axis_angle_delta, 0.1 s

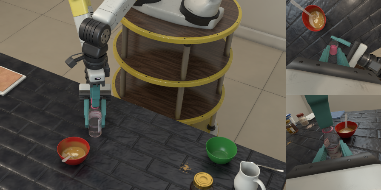R 789 51 57, 77 48 -42, 53 -85 0, 44. L 783 47 155, 0 0 -100, -76 -65 0, 26. Camera 1821 698 1164, -71 -33 -62, -46 88 6

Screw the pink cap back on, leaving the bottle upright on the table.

right gripper: 3.4
left position: -0.1 0.0 -0.5; rotation: 0.00 0.02 -1.00 3.5; gripper: 0.0
